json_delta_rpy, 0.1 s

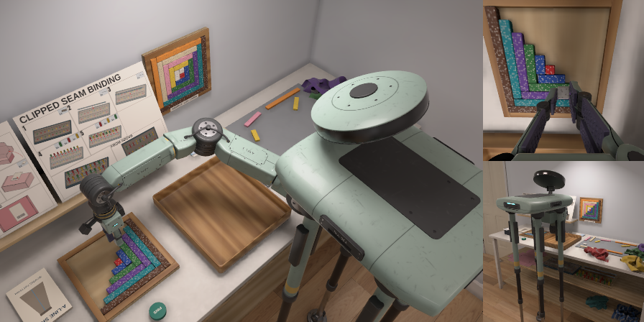R 527 523 97, -1 0 -100, 100 10 -1, 21. Base. Camera -230 635 1203, 52 -42 -74, -61 -79 2

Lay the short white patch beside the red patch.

{"arm": {"position": {"x": -1.6, "y": 9.3, "z": -9.9}, "rotation": {"roll": -0.2, "pitch": -0.2, "yaw": -0.3}, "grip": 0.09}}
